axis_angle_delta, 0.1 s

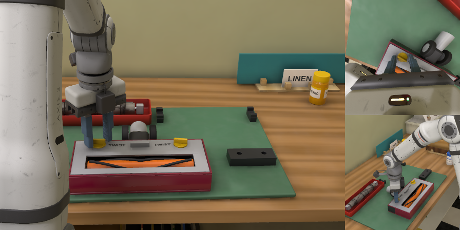R 472 102 75, 1 0 -100, 83 -56 1, 34. Base. Camera -309 -279 587, 85 24 -47, 29 -96 3

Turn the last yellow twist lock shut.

position: -0.1 -0.1 0.1; rotation: -0.01 -0.01 1.00 29.5; gripper: 2.0
base: 0.0 0.0 0.0
